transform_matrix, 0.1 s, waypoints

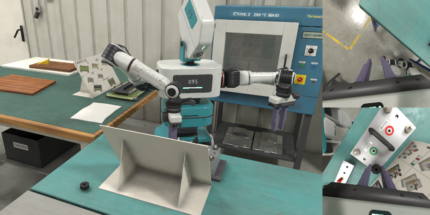R 398 -144 1011, 0 0 -100, 100 1 0, 34. L 309 399 1028, 0 0 -100, 28 -96 0, 36. Base. Camera 1473 -348 1622, -92 13 -37, 14 99 1
right matrix: -0.013 1.000 -0.003 0.398 1.000 0.013 0.000 -0.144 0.001 -0.003 -1.000 1.011; gripper: 0.034
left matrix: 0.960 0.281 0.005 0.309 0.281 -0.960 0.003 0.399 0.005 -0.002 -1.000 1.028; gripper: 0.036
base: 0.000 0.000 0.000

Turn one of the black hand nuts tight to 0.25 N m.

right matrix: -0.021 1.000 -0.002 0.399 1.000 0.021 0.001 -0.144 0.001 -0.002 -1.000 1.011; gripper: 0.046
left matrix: 0.964 0.267 0.001 0.310 0.267 -0.964 0.000 0.399 0.001 0.000 -1.000 1.028
